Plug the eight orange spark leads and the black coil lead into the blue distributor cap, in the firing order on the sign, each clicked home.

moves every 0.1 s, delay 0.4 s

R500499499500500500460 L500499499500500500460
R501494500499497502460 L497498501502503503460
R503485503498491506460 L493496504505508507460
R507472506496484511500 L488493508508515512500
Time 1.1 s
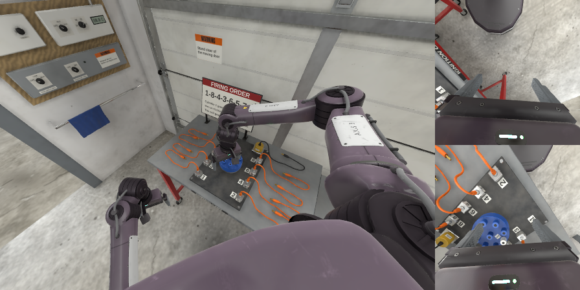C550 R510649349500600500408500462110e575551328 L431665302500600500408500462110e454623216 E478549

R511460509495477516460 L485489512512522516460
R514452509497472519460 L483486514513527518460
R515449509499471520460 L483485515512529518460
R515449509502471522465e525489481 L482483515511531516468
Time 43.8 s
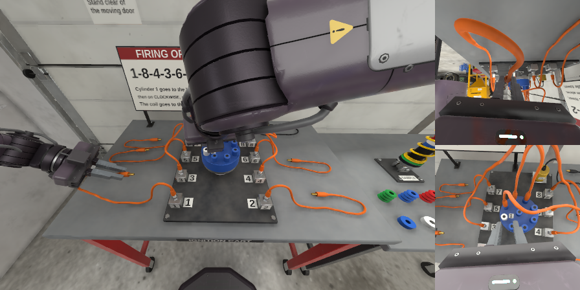C543 R496562323491583555599500517024e574487273 L431584315582556510501482598013e370553231 E500543

R549492511492515521500e556539489 L523473497530513516500
R545497511490519525500e551544490 L523476497528512519500
R541501512488520527500e543546489 L524477496527512521500
R539503513486520526500 L525479496526512522500
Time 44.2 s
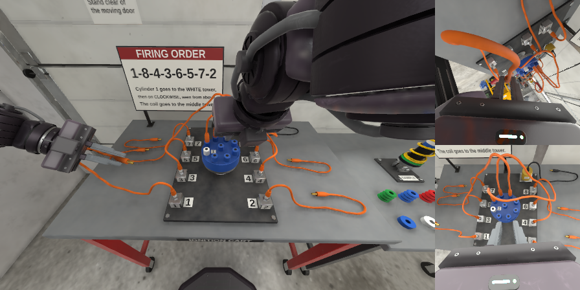C543 R516547317487583554599508512024e601494261 L440567314579560513535438570013e370550235 E500543

R538505513485520525500 L527482496524513523500
R536508514483520525500 L528483495522514524500
R535510515481520524500 L530485495520515526500e517452528
R535512516480519523500 L533489495518515528500e526440524
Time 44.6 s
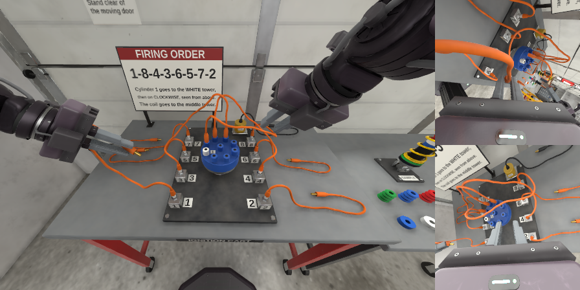C543 R532547322471583547590540484024e617509257 L449557313565572526562431536013e370545239 E500543

R534514517479518522500 L537492494517513529500e539429518
R532517517477517521500 L541499494514508528500e553427519
R530519517476517520500 L545512496509502521500e562437522
R528522517475516519500 L542526504505499512500e560454519
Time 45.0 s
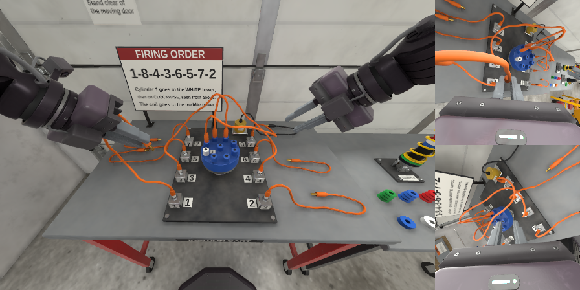C543 R550551330450579535554561442024e628530251 L463549312539582542591459494013e378521253 E500543

R525525517473515517500 L529537517502499505500e543478523
R522529516473513516500 L516539530e526499529
R520537516475511515500 L509531541e518508531
R518543514480507512500 L507519543e514509526
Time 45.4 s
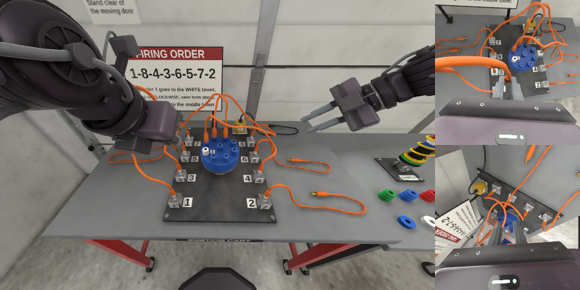C543 R564559338433570523517545412024e628535252 L481552311512583555598497482013e402494262 E500543

R515547509489503507500 L505509533
R509544504496501503500 L503503519
R503532500 L500500507
R500518499
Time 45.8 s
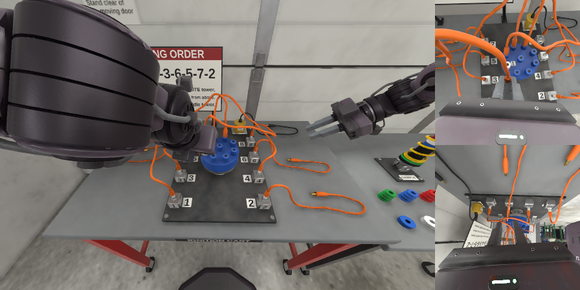C543 R574572344421560511494511401024e627535258 L489566323510583555598500482013e411494271 E500543

R499507499 L498499499
R499501500
hold
R499499499
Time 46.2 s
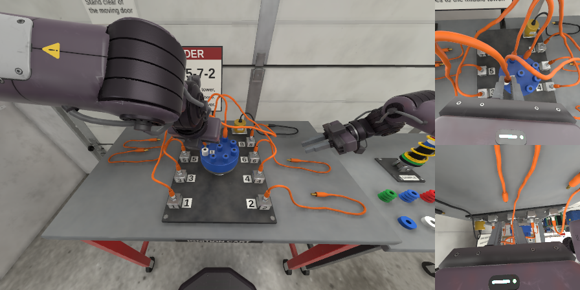C543 R578592347417555507491499400024e625540263 L490568333510583555598500482013e413496276 E500543

hold
hold
hold
hold
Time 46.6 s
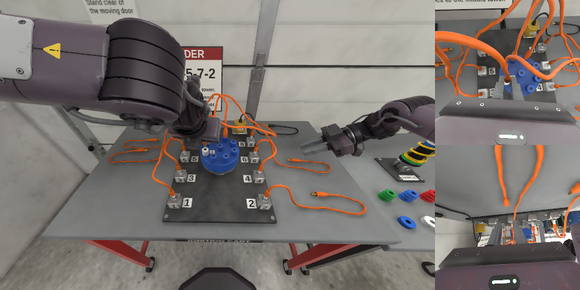C543 R579593348417556507491500400024e625540264 L490568333510583555598500482013e413496276 E500543

hold
R498499499 L498499499
R497499499 L497499499
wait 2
R499499499
hold
R498500499 L499500498
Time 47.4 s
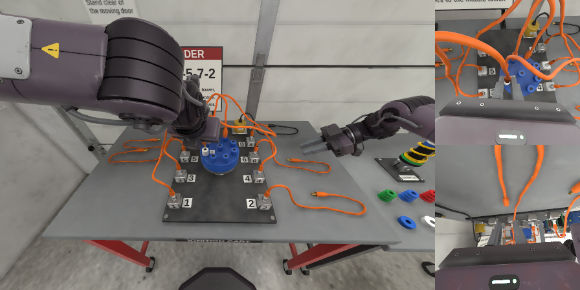C543 R578593348417556507491500400024e625540263 L490568333510583555598500482013e413496276 E500543

R497506499 L499503498
R497513499 L500505499
R497516499500501500500 L500505499
R497517499 L499505499
R497517499 L499506498
R497516499 L499506498
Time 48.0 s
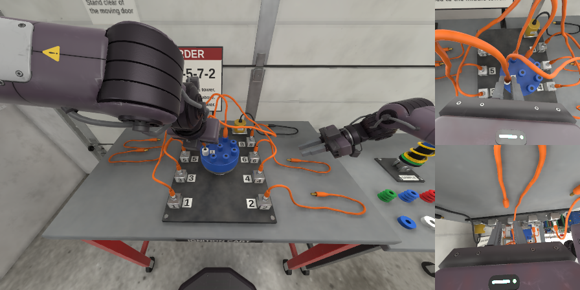C543 R577595348417556507491500400024e626540264 L490569333510583555598500482013e413496276 E500543

R498514499 L500506499499500500500
R499512499 L499507499
R499507500 L499507499498501501500
R499502500
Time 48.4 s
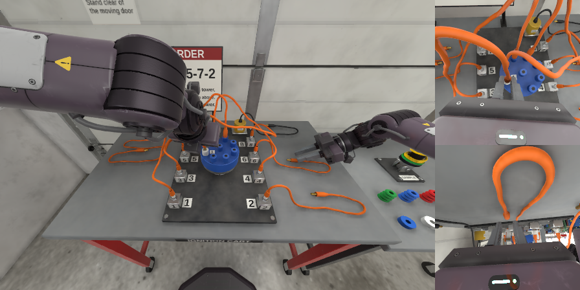C543 R576603348417556508490500400024e626543264 L490572333510583556598500483013e413497277 E500543

hold
L499503498499500500500
hold
hold
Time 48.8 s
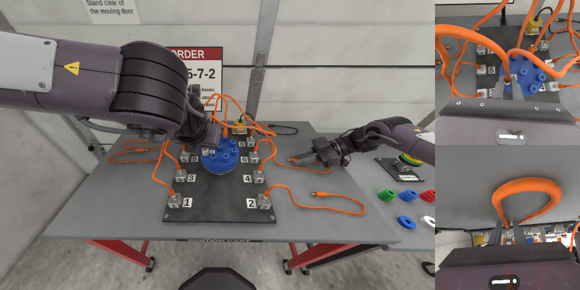C543 R576607348417555508490500400024e626545265 L490573333510583555598500482013e414497278 E500543

R499501500500500499477 L499507498498500501500
L499512498
L499515498497501501500
L499517498496501501500
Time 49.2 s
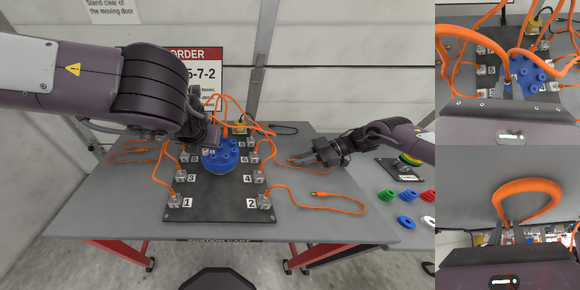C543 R576607348417555508490500400023e626545265 L490573333510583555598500482013e414497278 E500543

L499515498
L499514498
L499510498497500500500
L499505498499500500500e501499499
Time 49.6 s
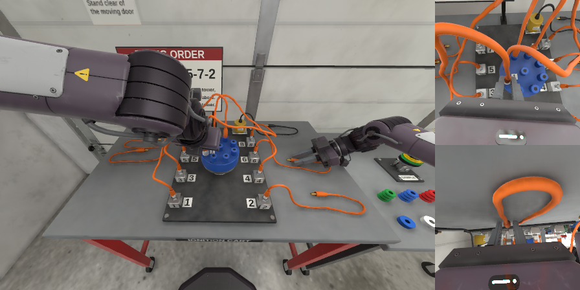C543 R576607348418556508490500400014e626545266 L490575334510583555598500482013e414498280 E500543

L499504498
hold
hold
L499500499500500500500
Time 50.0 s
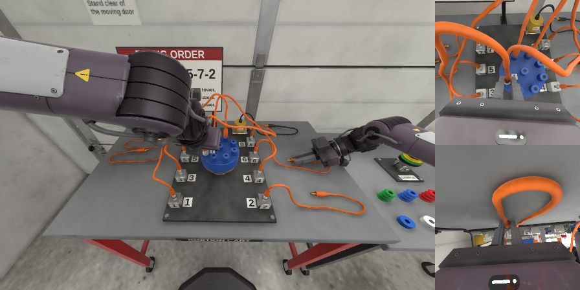C543 R576607348417556508491500400013e626545265 L490575333510583556599500483013e414497279 E500543

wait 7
L499500499500500500511
hold
hold
hold
hold
hold
R499498499 L499497498
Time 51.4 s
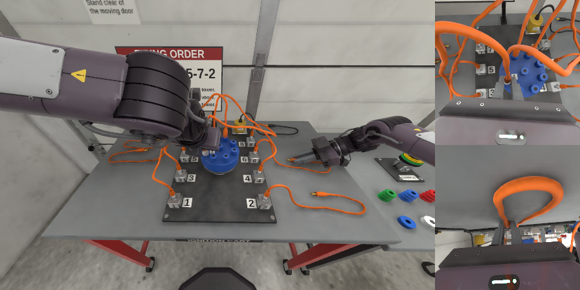C543 R576607348417556508491500400013e626545265 L490575333510583556599500483013e414497279 E500543

R499487499 L498492491499501500500
R498472498501500499500 L495484482
R494455495504500497500 L491473469
R490446492510498494500 L487464461
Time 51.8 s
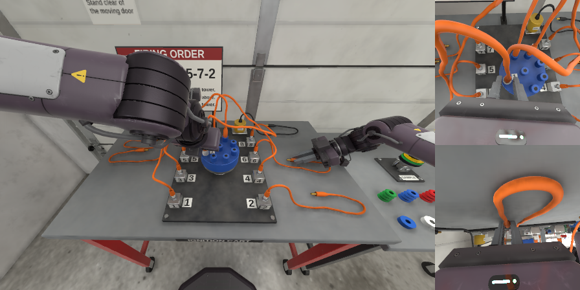C543 R576607348417556508491500400013e626545265 L490575333510583555599500483024e414497279 E500543

R487447490519494488500 L479458464
R485454489526489484500 L471458476e472501466
R483461489529486481500 L461463496499499499500
R482466489528484480500 L455471513498496496500
